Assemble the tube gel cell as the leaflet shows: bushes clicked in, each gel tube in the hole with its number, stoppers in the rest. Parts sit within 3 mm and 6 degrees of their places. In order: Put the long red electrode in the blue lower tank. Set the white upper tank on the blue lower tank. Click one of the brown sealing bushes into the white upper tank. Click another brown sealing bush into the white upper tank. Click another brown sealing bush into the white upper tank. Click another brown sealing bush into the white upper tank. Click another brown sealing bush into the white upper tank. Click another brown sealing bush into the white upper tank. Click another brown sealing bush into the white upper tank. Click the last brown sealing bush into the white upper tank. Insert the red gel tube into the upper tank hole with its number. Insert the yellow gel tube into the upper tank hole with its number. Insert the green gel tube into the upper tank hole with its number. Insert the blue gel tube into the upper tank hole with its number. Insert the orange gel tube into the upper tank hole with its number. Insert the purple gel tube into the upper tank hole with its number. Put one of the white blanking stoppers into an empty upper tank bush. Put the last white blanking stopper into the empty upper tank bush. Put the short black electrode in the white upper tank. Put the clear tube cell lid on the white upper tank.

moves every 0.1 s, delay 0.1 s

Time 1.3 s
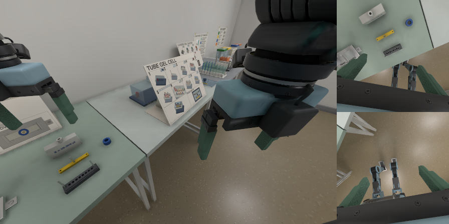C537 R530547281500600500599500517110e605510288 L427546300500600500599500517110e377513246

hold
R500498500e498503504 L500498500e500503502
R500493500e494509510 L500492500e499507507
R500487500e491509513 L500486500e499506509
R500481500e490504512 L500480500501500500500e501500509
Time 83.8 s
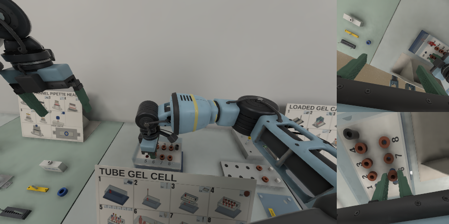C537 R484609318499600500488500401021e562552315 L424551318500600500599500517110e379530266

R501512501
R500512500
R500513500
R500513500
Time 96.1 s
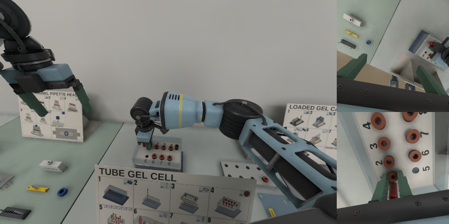C537 R477614332500600500488500401021e552554314 L424551318500600500599500517110e379530266

hold
hold
hold
R500493500
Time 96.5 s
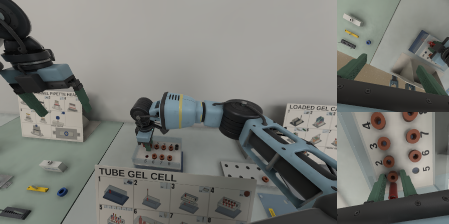C537 R477614332500600500488500401032e552554314 L424551318500600500599500517110e379530266

R500479500
R511471495
R531473487
R548478481
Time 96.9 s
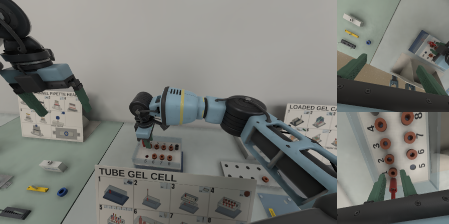C537 R479607331500600500489500401032e555550314 L424551318500600500599500517110e379529266

R556480477
R558482476e561489493
R559485476499500500500e561490488
R561488478
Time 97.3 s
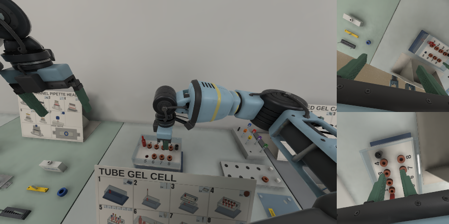C537 R501598322500600501489501401032e578546314 L424551318500600500599500517110e379530266

R562493479
R563497481499500500500
R564502482
R564507484
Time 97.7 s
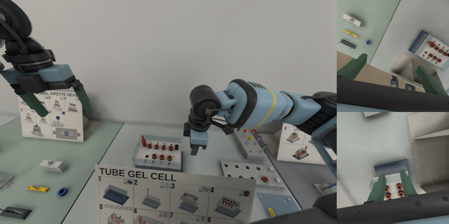C537 R527594314499600501489501401032e604545304 L424551318500600500599500517110e379530266

R564511486
R563516488499500500500
R562521490
R560525492
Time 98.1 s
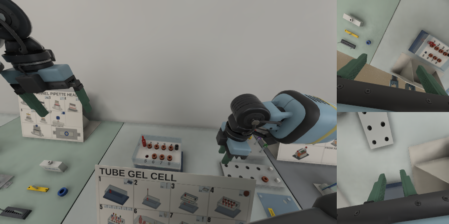C537 R554599308499600501489501401032e628548284 L424551318500600500599500517110e379530266

R558528495
R557531497
R556533498
R556535498
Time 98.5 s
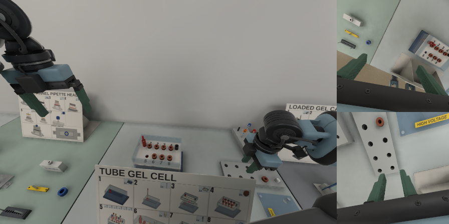C537 R579611306499600500489500401032e642550260 L424551318500600500599500517110e379530266

R555535499
R547533499e505499476
R534529499e503501486
R519520500e501501496
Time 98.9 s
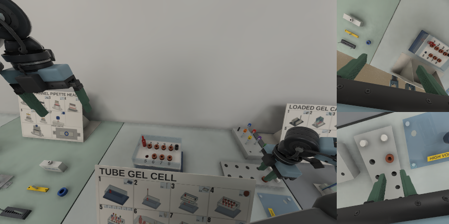C537 R602625305499600500489500401032e646548244 L424550318500600500599500517110e379529266

R508507501e501499498
Re500500501
hold
R499500500
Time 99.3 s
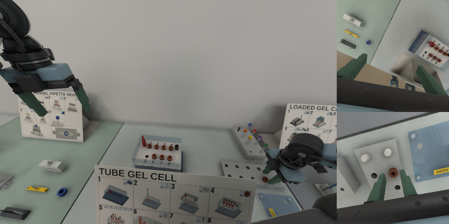C537 R607630305500600501489501401032e646549243 L424550318500600500599500517110e379529266

R499505500
R499514499
R499515499
R499508500
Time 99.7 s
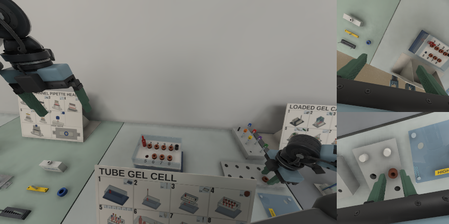C537 R607633305500600501489501401032e646549244 L424550318500600500599500517110e379530266

hold
hold
R500500500499500500468
hold
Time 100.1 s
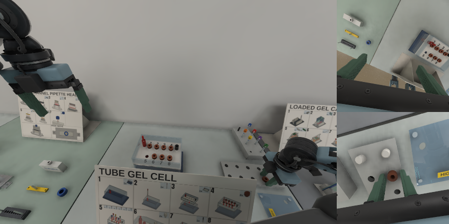C537 R607635305500600501489501401032e646549245 L424550318500600500599500517110e379529266

R500500500500500500500
hold
hold
hold
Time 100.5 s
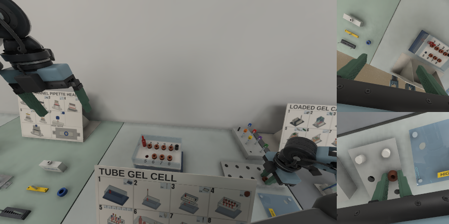C537 R607635305500600500489500401021e646549245 L424550318500600500599500517110e379529266

R500498500
R500486500
R497473501
R479468503
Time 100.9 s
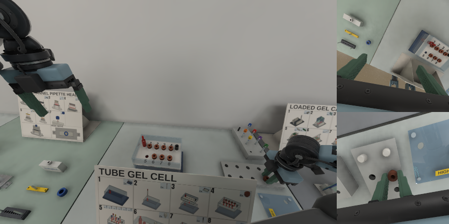C537 R607631304500600500488500401021e646549244 L424550318500600500599500517110e379529266

R459469505
R446472507
R441473508
R439474507e483503551
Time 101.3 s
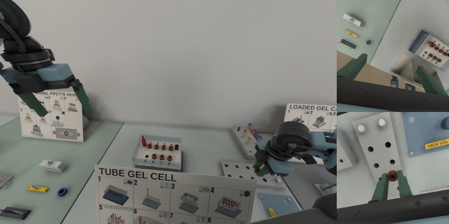C537 R589618307500600500489500401021e645550251 L424550318500600500599500517110e379529266

R439475507e477499555
R439477507e470497557
R437480507e464498558
R437482508e457496556
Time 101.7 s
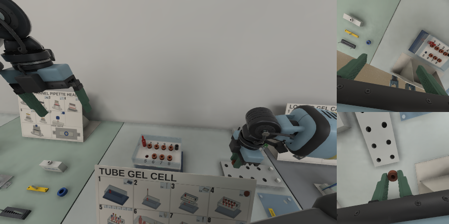C537 R562608310500600500489500401021e635550274 L424551318500600500599500517110e379530266

R437484508500500500500
R437484508
R436487507
R435490507e440493537
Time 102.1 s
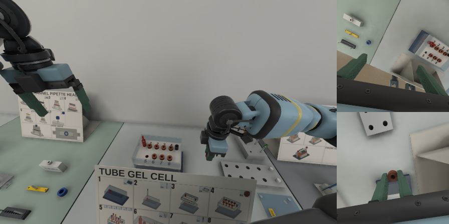C537 R535601313500600499489499401021e615549297 L424550318500600500599500517110e379529266

R435492508501500500500
R435493508
R435494508
R435497507
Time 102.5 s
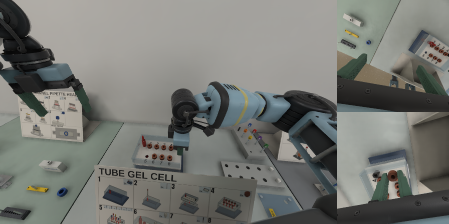C537 R508597316501600499488500401021e588546311 L424550318500600500599500517110e379529266

R436501507
R441510508501500501500
R450520507
R469529505
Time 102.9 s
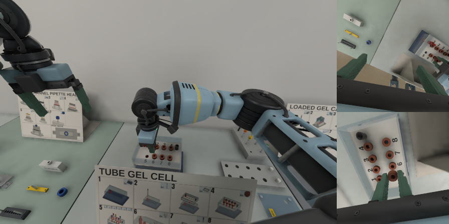C537 R481599318500600499488499401021e561546315 L424550318500600500599500517110e379529266

R488531502
R499521502
R501508501
hold
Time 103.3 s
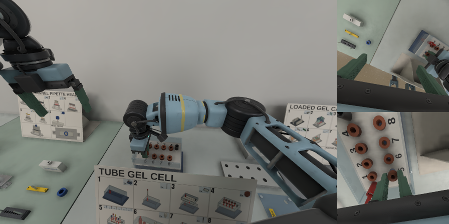C537 R475609319500600500488500401021e553552314 L424550318500600500599500517110e379529266

hold
R500505500
R499509501
R499512500
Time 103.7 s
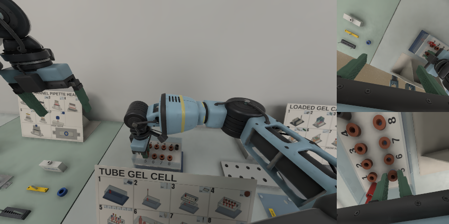C537 R475611319500600500488500401021e553553314 L424550318500600500599500517110e379529266

R500512500e499502499
R500513500
R500513500
R500514500
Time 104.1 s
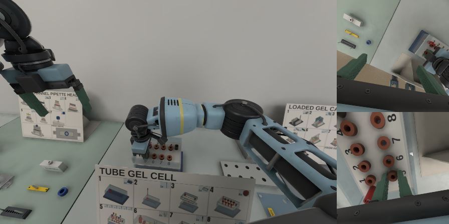C537 R475614320499600500488500401021e552554315 L424551318500600500599500517110e379530266

R500513500
R500508500
R500502500
R500499500
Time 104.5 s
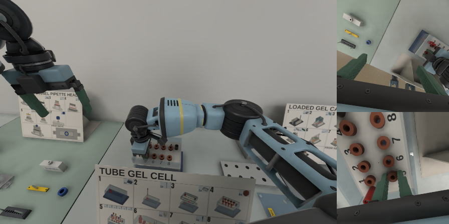C537 R475615320499600500488500401021e552554314 L424551318500600500599500517110e379530266

R500496500
R500495500
hold
hold
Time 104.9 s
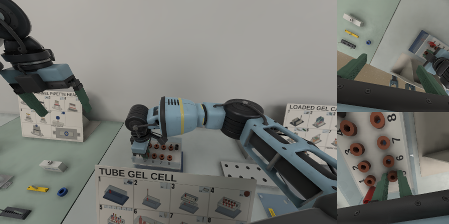C537 R475614320499600500488500401021e553554314 L424551318500600500599500517110e379530266

hold
R500502500
R500505500
hold
R500502500
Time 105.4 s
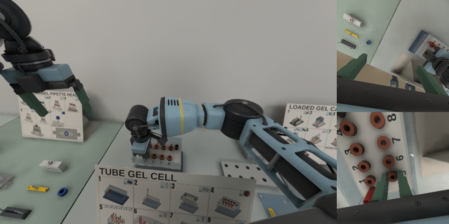C537 R475615320500600500488500401021e553554314 L424551318500600500599500517110e379530266

hold
hold
R500502500500500500510 L484503506e495496493
R500499500 L469506512e491493487
R500488500 L462507514e491489485
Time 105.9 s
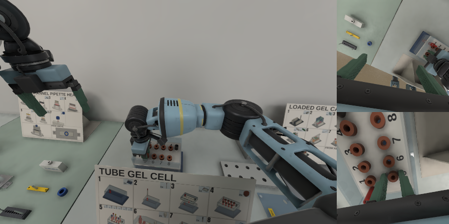C537 R475615320500600500488500401031e552554314 L420552320500600500599500517110e378529265

R503475501 L465507513e493491487
R521474506 L478503508e496495492
R541480512 L492501503e499496497
R556487515 Le500500500
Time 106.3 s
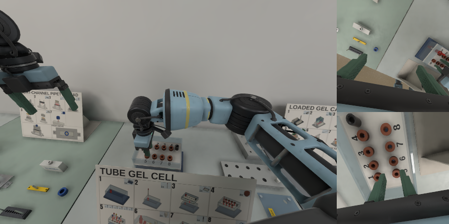C537 R481606322500600500488500401031e557550315 L408554324500600500599500517110e376526260

R560488517
R560489517
R560491516
R560492517499500500500
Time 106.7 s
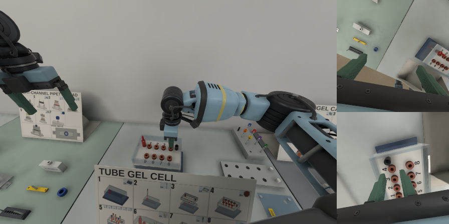C537 R506601329499600501488500401031e580547313 L408554324500600500599500517110e375525260

R561494517
R561496517
R561497518
R561498518e540497476
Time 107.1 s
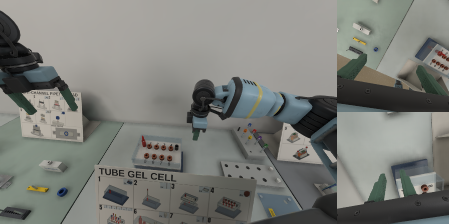C537 R532598336499600500489500401031e601547306 L408554324500600500599500517110e375525260

R562500517
R562502517
R561505517
R561506518
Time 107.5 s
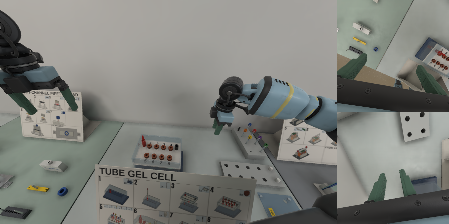C537 R559599344499600500489500401031e617547295 L408554324500600500599500517110e375525260

R560507517
R560509517
R561511517e513500486
R560513517499500500500
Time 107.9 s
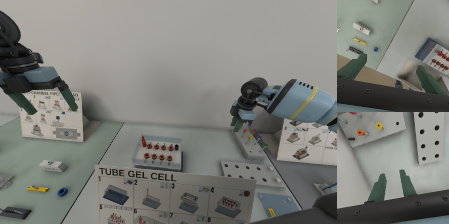C537 R585602351499600500488500401031e626549287 L408554324500600500599500517110e375525260

R560512517
R559512517
R558514517
R544516513
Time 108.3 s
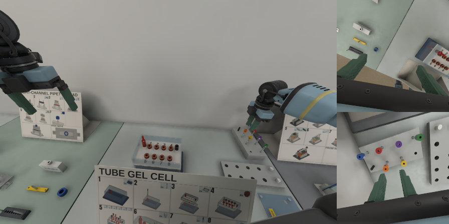C537 R611607359499600499488499401031e629550283 L408553324500600500599500517110e375525260

R528515509
R513509504
hold
R499500500
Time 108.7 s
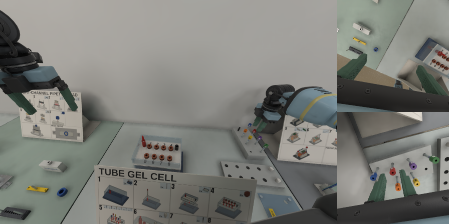C537 R622612362499600499488499401031e628552285 L408553324500600500599500517110e375525260

hold
hold
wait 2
R499501500
hold
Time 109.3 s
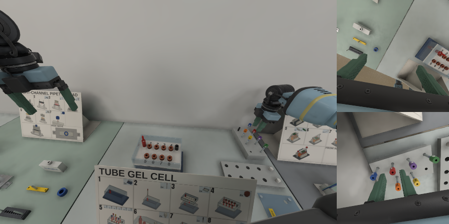C537 R621612362499600500488499401031e628552285 L408553324500600500599500517110e375525260

hold
hold
R500506500
R500512500
R500516500
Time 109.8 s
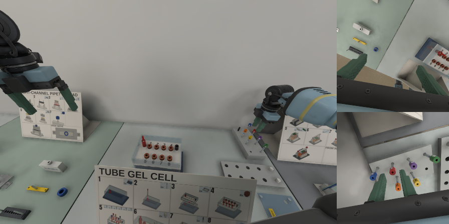C537 R621613362499600500488500401031e628552285 L408553324500600500599500517110e375525260

R501514501501500500500
R501509500
L500500500
hold
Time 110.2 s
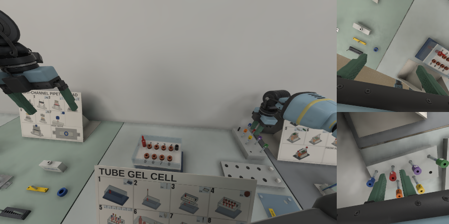C537 R621619362499600500488500401031e627554285 L408554324500600500599500517110e375525260

hold
R500500500500500500469
hold
hold
hold
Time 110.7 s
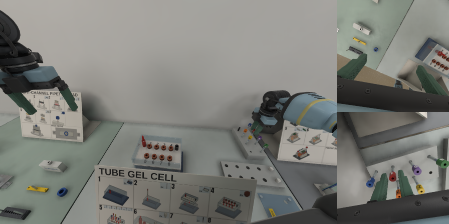C537 R621619362499600500488500401017e627554285 L408554324500600500599500517110e375525260

hold
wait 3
R500493500
R499481500
R499467500
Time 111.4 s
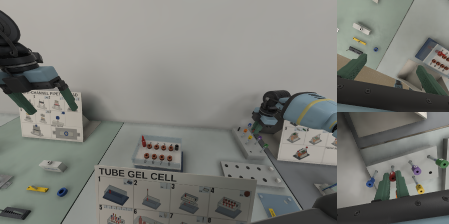C537 R621618362499600500488500401014e627554285 L408554324500600500599500517110e375525260

R499457500
R495452499e500481500
R488452497
R475458495
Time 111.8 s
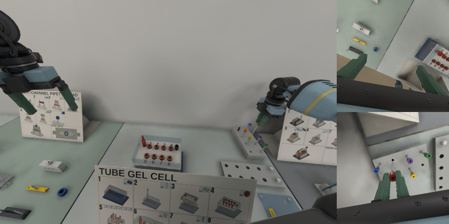C537 R620601362500600500488500401014e628548284 L408554324500600500599500517110e375525260

R459471492
R447481490
R442490488
R440494488
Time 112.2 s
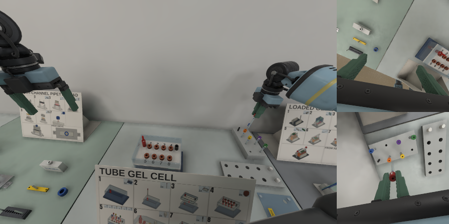C537 R605588359500600501489501401014e627544285 L408554324500600500599500517110e375525260

R438495488
R438495488e485493515
R439495487
R439494487
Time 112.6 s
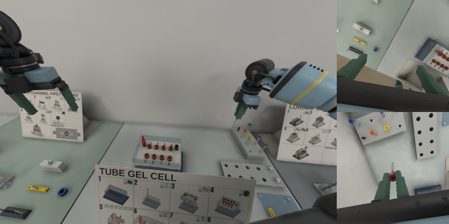C537 R579585353500600500489500401014e622543290 L408554324500600500599500517110e375525260

R439494488
R439495488500500500500
R439495488
R439495488
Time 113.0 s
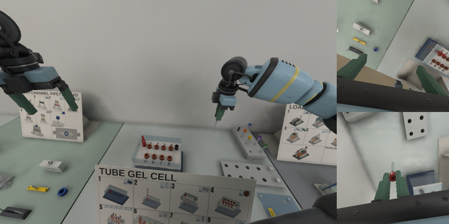C537 R552583348500600500488500401014e612541299 L408554324500600500599500517110e375525260

R439494488e461491520
R439494488e458490518
R439495488e455492516
R439495488
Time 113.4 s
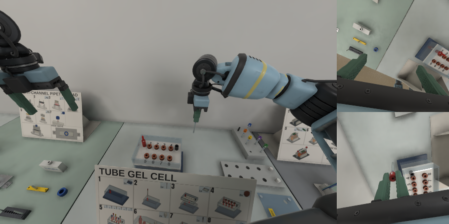C537 R526580342500600500489500401014e595537308 L408554324500600500599500517110e375525260

R439495487501500500500
R439494488
R439494488
R442501488
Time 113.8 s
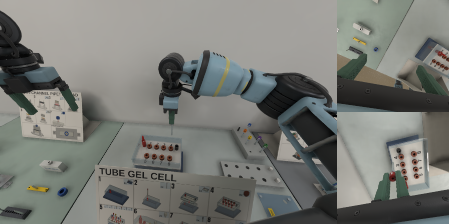C537 R500578337500600500488500401014e573535313 L408554324500600500599500517110e375525260

R447512489
R462523493
R481528497
R496524500
